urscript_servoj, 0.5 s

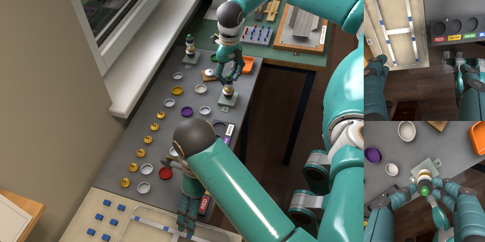R joints 126 42 -68 98 99 -98 -163, 472 10 112, 0 1 -100, -37 -93 -1, 24, tips 0 -22 146, 12 21 147, -12 18 147. L joints -51 93 103 115 111 -104 115, 331 459 175, 0 0 -100, 0 -100 0, 126, tips 0 75 145, 12 -74 147, -12 -74 147. Torso joints 305. Base. Camera 154 717 834, 39 -51 -77, -86 -50 -11
servoj([2.1931, 0.7266, -1.1789, 1.7097, 1.7282, -1.7174, -2.8381]) # right
rq_move(206) # right
set_thumb([0.000, -0.022, 0.146]) # right
set_index([0.012, 0.021, 0.147]) # right
set_middle([-0.012, 0.018, 0.147]) # right
servoj([-0.8845, 1.6147, 1.7996, 2.0093, 1.9436, -1.8161, 2.0018]) # left
rq_move(0) # left
set_thumb([0.000, 0.075, 0.145]) # left
set_index([0.012, -0.074, 0.147]) # left
set_middle([-0.012, -0.074, 0.147]) # left
set_torso([0.305])
set_base([0.000, 0.000, 0.0000])

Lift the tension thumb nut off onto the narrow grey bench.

servoj([2.2148, 0.7342, -1.2094, 1.7112, 1.7434, -1.6942, -2.4406]) # right
rq_move(199) # right
set_thumb([0.000, -0.023, 0.146]) # right
set_index([0.012, 0.023, 0.147]) # right
set_middle([-0.012, 0.022, 0.147]) # right
set_base([0.000, 0.000, 0.0001])
